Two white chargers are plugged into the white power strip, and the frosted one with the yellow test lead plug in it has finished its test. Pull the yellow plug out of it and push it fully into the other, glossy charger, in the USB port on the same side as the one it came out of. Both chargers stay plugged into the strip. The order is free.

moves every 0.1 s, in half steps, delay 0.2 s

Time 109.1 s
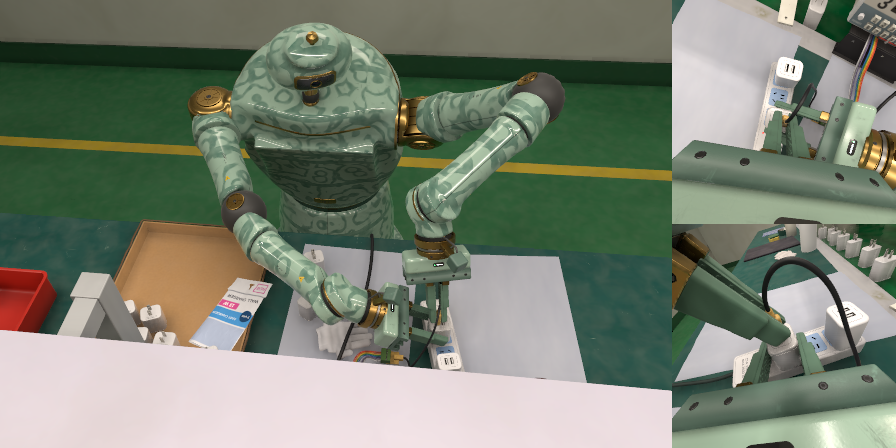C548 R538746404591540492491501400035e442726464 L536735402506587451401501490008e582672480

R500502502 L500496502
R500506502 L500492502
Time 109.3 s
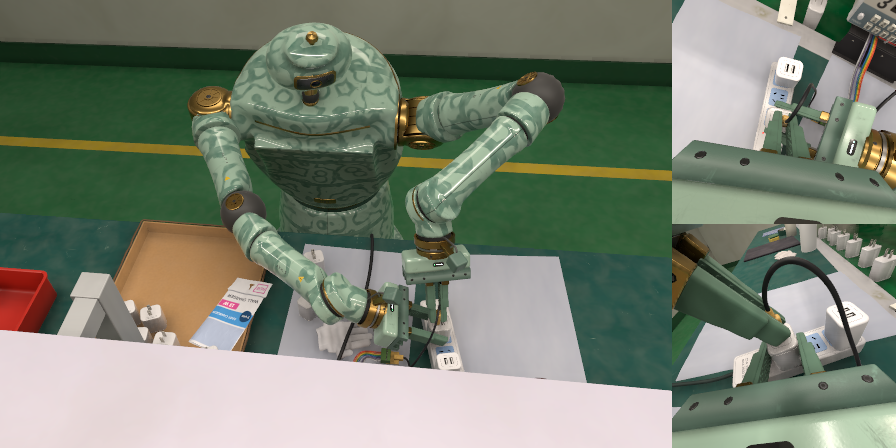C548 R538746404591540492491501400035e442726464 L536735402506587451401501490008e582672480

R500510502 L500486502
R498512500 L500480502
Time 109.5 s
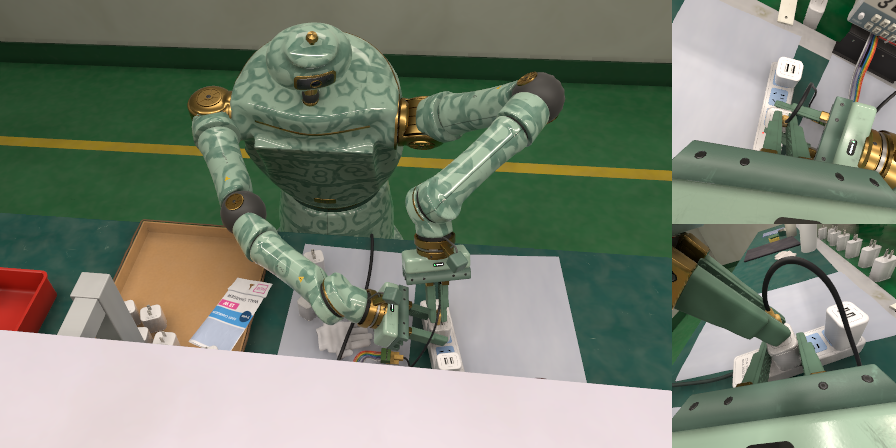C548 R538746404591540492491501400035e442726464 L536735402506587452401501490008e582672480

R498514500 L498474502
L500474502
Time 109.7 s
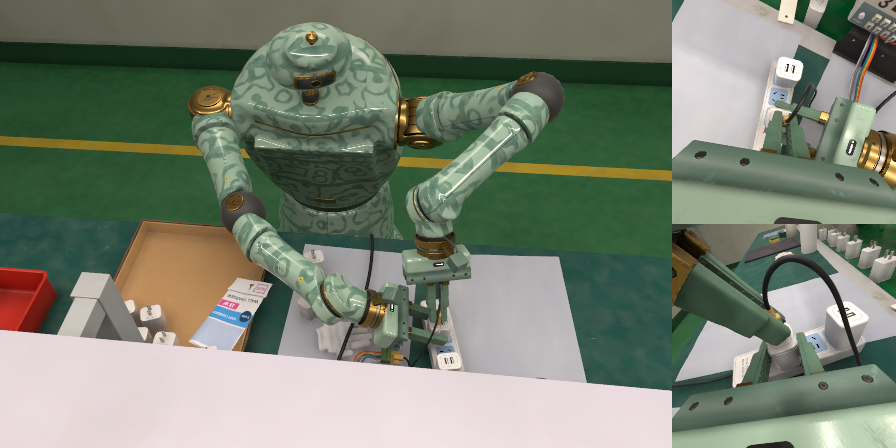C548 R538746404592539492491501400035e442726464 L536734402506587452401501490008e582672480

L500482502
R500510502 L500486500
